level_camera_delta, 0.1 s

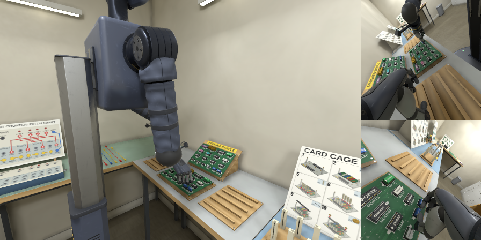R 21 473 761, 0 100 0, 64 0 -77, 5, tips 17 33 107, 18 62 109, 6 44 74, -10 40 66, -22 39 60. L -116 412 1109, 1 100 0, -62 1 78, 32, tips 16 -15 108, 16 -79 109, 6 -44 74, -10 -40 66, -21 -39 59. Base. Camera 506, 0 18 98, 100 0 0

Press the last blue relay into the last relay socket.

R500495500500500500499t500501500i500499500m500500500r500500500l500500500 L500500500500500500501t500501500i500500500m500500500r500500500l500500500 B500500500
